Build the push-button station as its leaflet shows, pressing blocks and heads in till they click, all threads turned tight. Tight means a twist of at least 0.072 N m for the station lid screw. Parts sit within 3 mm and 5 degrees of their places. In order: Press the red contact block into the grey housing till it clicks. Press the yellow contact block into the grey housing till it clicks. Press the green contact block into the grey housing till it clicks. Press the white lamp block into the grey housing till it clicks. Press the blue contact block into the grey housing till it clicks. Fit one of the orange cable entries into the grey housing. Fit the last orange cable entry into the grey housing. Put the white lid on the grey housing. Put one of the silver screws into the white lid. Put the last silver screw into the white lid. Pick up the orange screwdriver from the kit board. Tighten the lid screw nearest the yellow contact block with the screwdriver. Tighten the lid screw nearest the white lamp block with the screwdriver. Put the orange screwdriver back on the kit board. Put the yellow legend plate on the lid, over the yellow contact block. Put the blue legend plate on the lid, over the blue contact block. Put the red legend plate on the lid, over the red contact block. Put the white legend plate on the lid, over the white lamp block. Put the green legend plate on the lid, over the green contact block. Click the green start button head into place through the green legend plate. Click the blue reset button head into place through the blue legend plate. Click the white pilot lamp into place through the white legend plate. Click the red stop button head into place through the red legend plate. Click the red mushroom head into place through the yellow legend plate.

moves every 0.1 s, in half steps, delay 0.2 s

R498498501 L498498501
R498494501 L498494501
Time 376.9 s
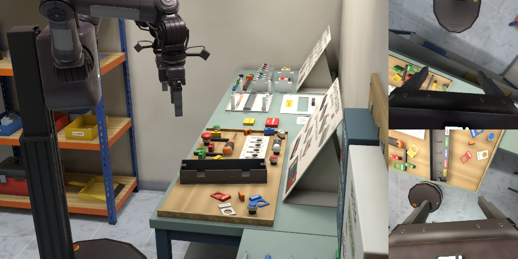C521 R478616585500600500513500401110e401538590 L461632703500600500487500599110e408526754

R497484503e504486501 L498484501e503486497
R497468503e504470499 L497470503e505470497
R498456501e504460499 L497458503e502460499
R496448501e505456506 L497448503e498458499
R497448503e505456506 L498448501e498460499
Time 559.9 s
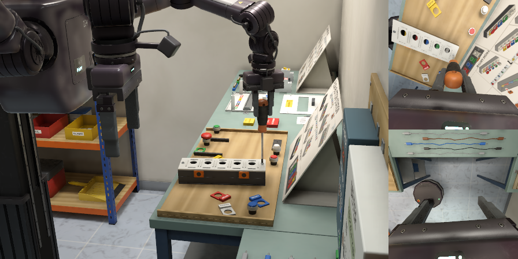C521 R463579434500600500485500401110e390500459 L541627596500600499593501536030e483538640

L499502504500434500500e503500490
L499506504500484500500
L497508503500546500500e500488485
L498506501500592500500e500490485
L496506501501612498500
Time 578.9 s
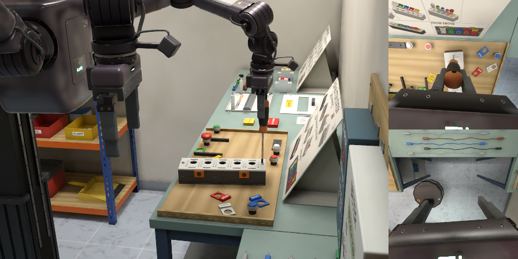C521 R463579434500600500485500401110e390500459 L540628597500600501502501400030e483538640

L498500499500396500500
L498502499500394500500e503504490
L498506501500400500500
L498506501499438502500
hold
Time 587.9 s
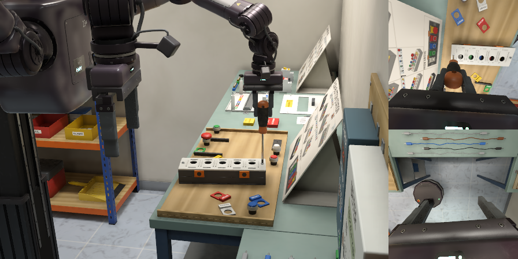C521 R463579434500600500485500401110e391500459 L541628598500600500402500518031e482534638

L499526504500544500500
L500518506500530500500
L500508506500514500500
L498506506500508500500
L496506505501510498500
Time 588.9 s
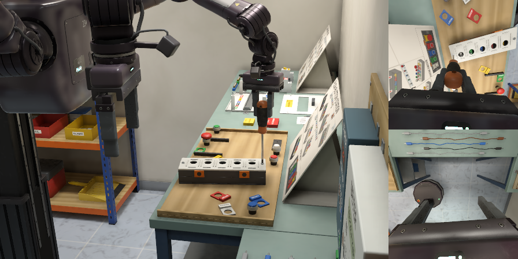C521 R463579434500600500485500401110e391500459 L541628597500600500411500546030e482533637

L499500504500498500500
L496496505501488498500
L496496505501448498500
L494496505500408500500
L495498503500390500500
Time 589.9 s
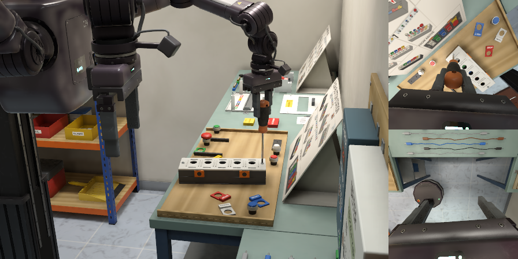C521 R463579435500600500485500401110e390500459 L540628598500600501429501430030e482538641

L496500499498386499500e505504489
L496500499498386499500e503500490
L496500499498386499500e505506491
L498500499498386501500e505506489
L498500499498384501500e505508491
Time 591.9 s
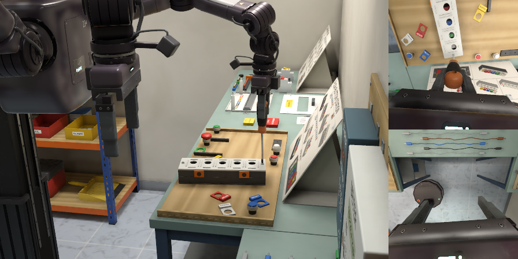C521 R463579434500600500485500401110e391500459 L541628597499600499544501590030e483540640

L499530502500536500500
L499528502500544500500
L499520504498532499500
L499510504498514499500
L499508504498510499500
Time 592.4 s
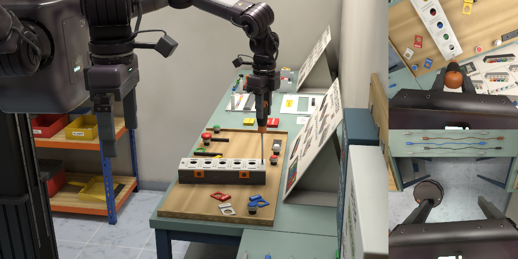C521 R463579434500600500485500401110e391500459 L541628596499600500568501573030e483538638

L497508503499510498500
hold
L497508503499504498500
hold
hold
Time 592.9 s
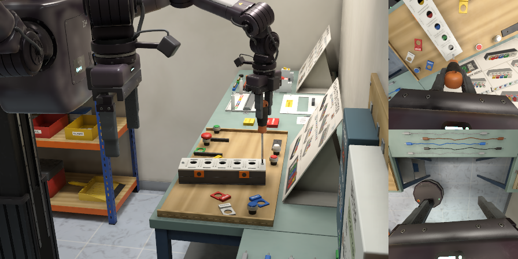C521 R463579434500600500485500401110e391500459 L541628596499600499571501570030e483538639

L498518501500510500500
L495526503501522498500
L495528503499536498500
L496526505498544499500
L499518504498532501500
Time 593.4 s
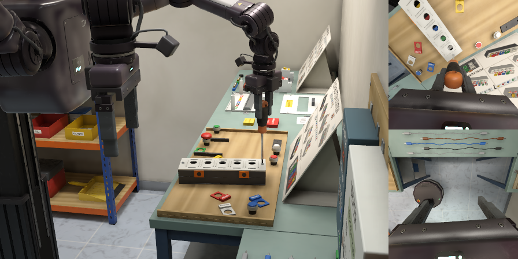C521 R462579434500600500485500401110e391500459 L541628596500600500581500559030e483537638

L499508504
L499506504500508500500
L497506503500510500500
L495506503499508498500
hold
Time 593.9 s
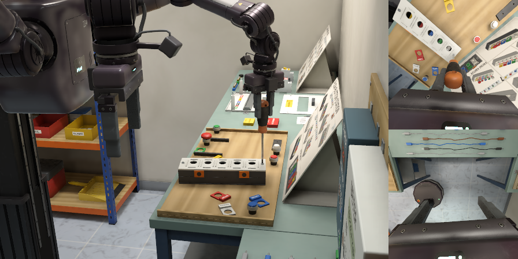C521 R463579434500600500485500401110e391500459 L541628596499600500589501545030e483536638

hold
hold
L498516501500510500500
L498526501500522500500
L497528503500536500500e503502490
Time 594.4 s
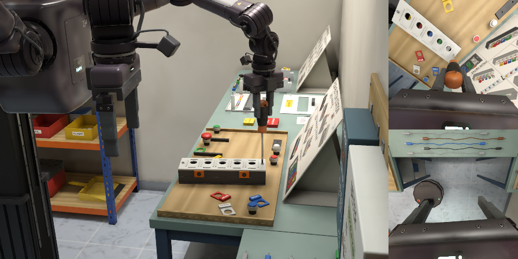C521 R463579435500600500485500401110e391500459 L541628596499600500591501542030e483536638

L496526505498544499500e503498490
L496518505498532501500
L499508504498514501500
L497506503500508500500
L495506503500510500500
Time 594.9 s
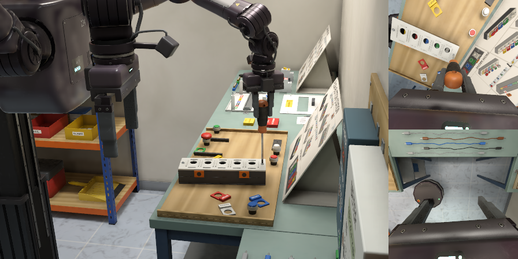C521 R463579435500600500485500401110e391500459 L541628596499600500598501517030e482534637

hold
hold
hold
hold
L497516503500512500500
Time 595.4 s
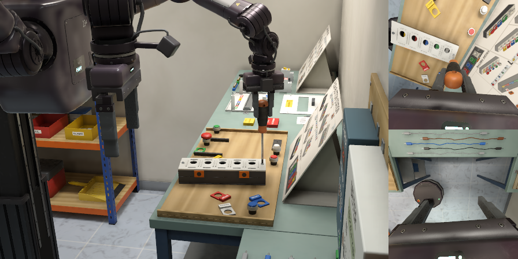C521 R463579434500600500485500401110e391500459 L541628596500600500599501514030e482533637

L497526503500522500500e506524500
L497528503500536500500
L496526505498544499500
L496518505498532501500
L498508506
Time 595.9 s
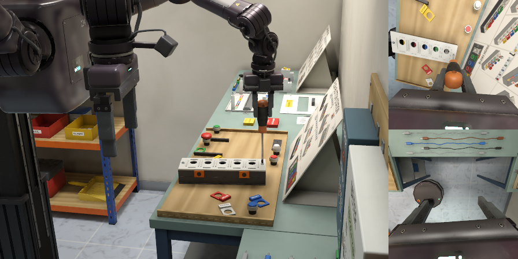C521 R462579434500600500485500401110e391500459 L540628596500600500600500491030e482534637

L497504503499508502500
L495504503500510500500
L493504502501508498500
hold
L497504503
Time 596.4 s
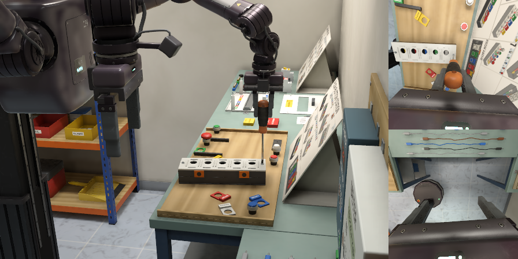C521 R463579434500600500485500401110e391500459 L540628596500600500598500482031e482533637

hold
L497506503500504500500
L497516503500510500500
L497526503500520500500e509528496
L497528503500536500500e507522496
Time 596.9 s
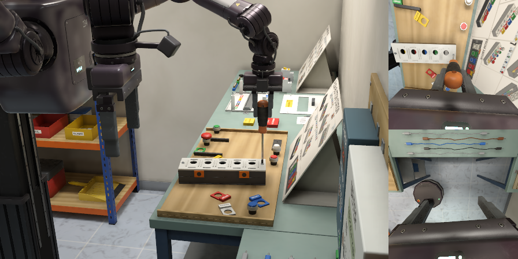C521 R463578434500600500485500401110e391500459 L540628596499600500597501477030e482533637

L496526505499546502500
L498518506499532502500
L496508505
L496506505498508499500
L494506505498510499500
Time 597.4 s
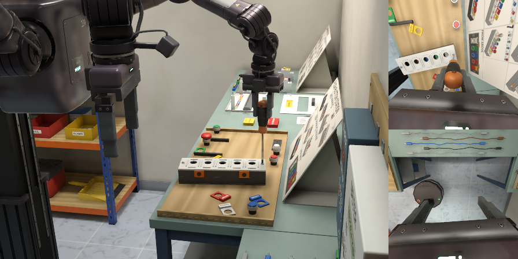C521 R463579434500600500485500401110e391500459 L541628596499600500590501456031e482533636

L495506503500508500500
L495506503
hold
L497506503500502500500
hold
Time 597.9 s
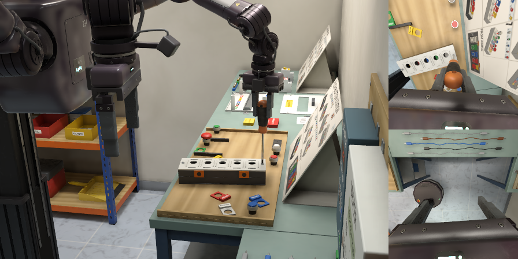C521 R463579434500600500485500401110e391500459 L540628596499600500588500452031e482533637

L497508503500504500500
L497516503500512500500e506516495
L497526503500522500500e509528498
L496528505500536500500e507520498
L496526505500544500500e503508497
L498518506499532502500e501502496
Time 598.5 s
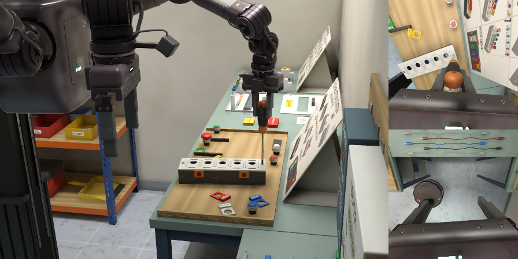C521 R462578434500600500485500401110e391500459 L540628596500600500580500440030e482534637

L498508506499516502500
L496506505500510500500
L494506505500510500500
hold
hold
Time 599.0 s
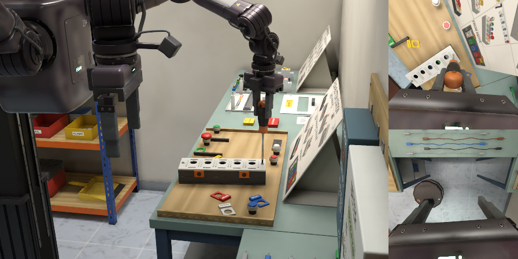C521 R463579434500600500485500401110e391500459 L540628596499600500570501428030e482533637

L497506503500504500500
L497506503
L497508503500506500500
L497516503500512500500
L497526503500522500500e507524496
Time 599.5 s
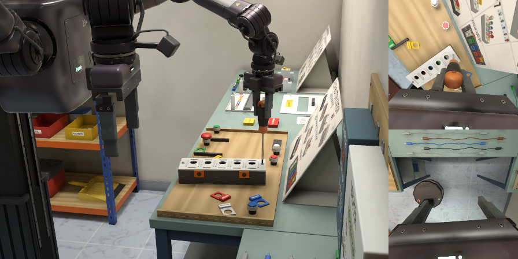C521 R463579434500600500485500401110e391500459 L540628597499600500568500427030e482533637

L496528505500538500500
L496526505500546500500e504516499
L498518506499534502500e504514501
L498508506499516502500e503512503
L496506505500510500500
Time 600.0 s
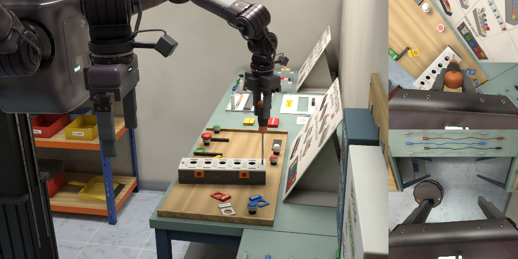C521 R463579434500600500485500401110e391500459 L540628596500600500547501412030e482535637

L494506505500512500500
L494506505
hold
L495506503500504500500
hold
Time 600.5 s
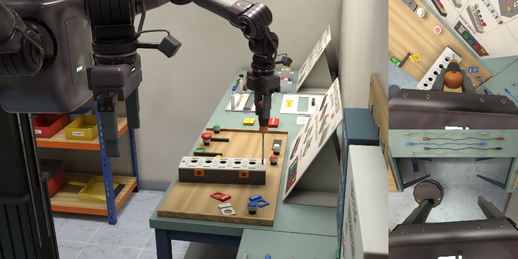C521 R463579434500600500485500401110e390500459 L540628597500600500543500409030e482535638

hold
L496494505500500500507
L496486507500496500500
L494486519
L491494537500496500500
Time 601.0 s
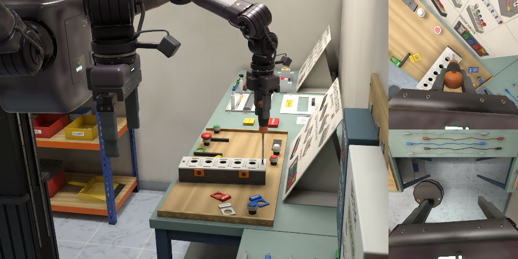C521 R463579434500600500485500401110e390500459 L540627597500600500544500410031e482534639

L489504568500488500500
L487508594500478500500
L486510615500470500500
L484512627500466500500
L483514630500464500500e465510565
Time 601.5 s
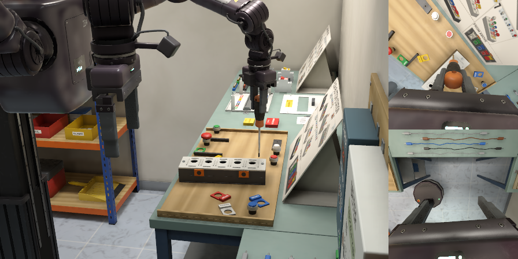C521 R463579435500600500485500401110e390500459 L538628617500600500557501418031e477535653

L481512630500464500500e465510557
L482510628500464500500e464514552
L482512628500464500500e469516543
L482512628500466500500
L484512627500466500500
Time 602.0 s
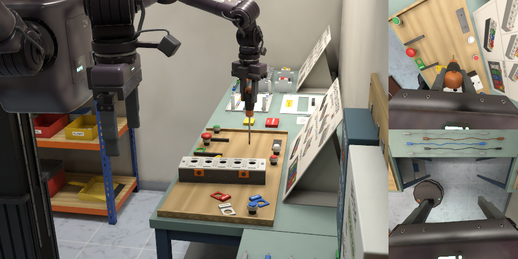C521 R463579435500600500485500401110e390500459 L534632653499600500582500443031e466539671

L485512623502466501500e480530526
L486510615502468499500e489528518
L486510594502474501500e496518507
L489508568500480500500e502508499
L492512541500488500500e505512497
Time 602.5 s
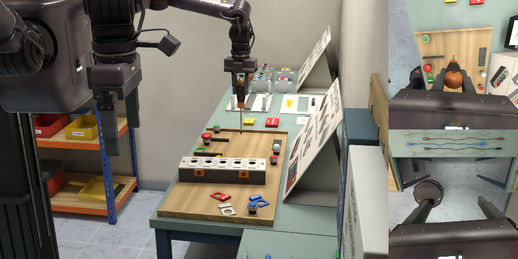C521 R463578435500600500485500401110e391500459 L531635683499600500595500468031e460545678

L496516522502494499500e507512496
L495524509e510518495
L497524497e507518496
L495516482e502514501
L493506467e497504503
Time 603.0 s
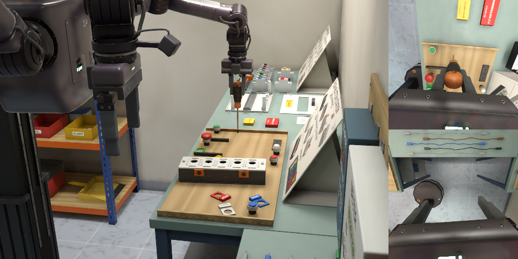C521 R463578435500600500485500401110e391500459 L530641691499600500597501476031e460548678

L488510449
L481516434
L478528425
L475542420493500502507
L476556424
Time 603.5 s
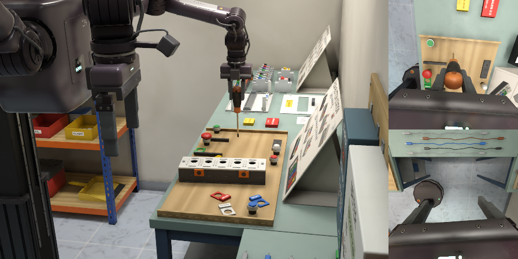C521 R463579434500600500485500401110e391500459 L527642677501600502597500476032e457549680

L479568429496500501500
L481576436
L480574438e524516482
L483572445
L484570456
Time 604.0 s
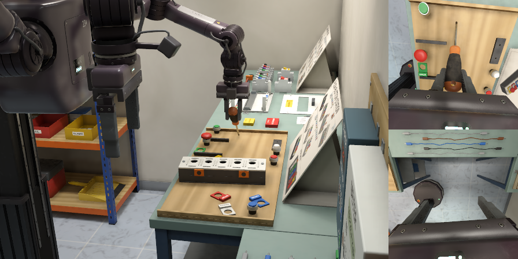C521 R464579435500600500485500401110e391500459 L523658659500600500597501476032e460554678

L489568468
L492562477
L496552486
L496540493
L497520497
